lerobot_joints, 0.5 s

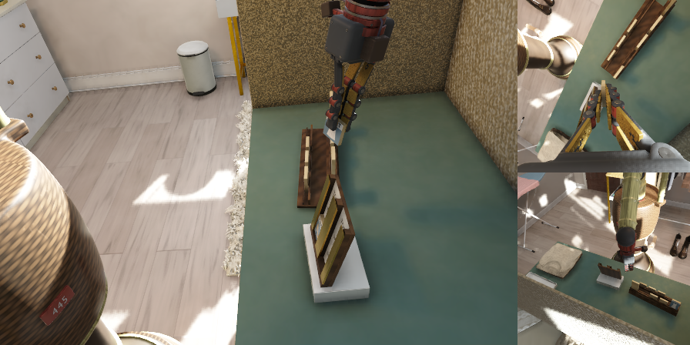R joints -37 40 21 64 4 66 72, 556 422 247, -20 -8 -98, 58 79 -18, 7. Torso joints 299. Camera 691 -162 632, -36 68 -64, 92 37 -12
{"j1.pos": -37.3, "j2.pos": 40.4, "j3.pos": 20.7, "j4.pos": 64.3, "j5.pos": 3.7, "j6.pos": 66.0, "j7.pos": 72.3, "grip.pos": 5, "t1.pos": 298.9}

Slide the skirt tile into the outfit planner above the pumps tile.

{"j1.pos": -30.6, "j2.pos": 40.5, "j3.pos": 20.5, "j4.pos": 64.8, "j5.pos": 2.1, "j6.pos": 68.5, "j7.pos": 94.8, "grip.pos": 0, "t1.pos": 298.9}
